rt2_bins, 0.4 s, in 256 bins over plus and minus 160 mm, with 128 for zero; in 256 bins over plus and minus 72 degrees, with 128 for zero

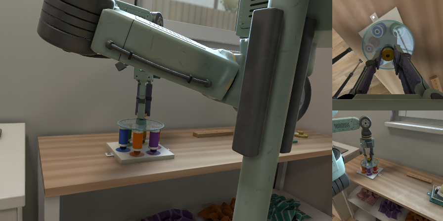R 578 106 131, 0 0 -100, 87 -50 0, 27. Base. Camera -125 406 280, 86 -47 -18, -46 -88 9

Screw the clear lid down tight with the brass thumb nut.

0 128 128 128 128 128 45 214 128 128 128
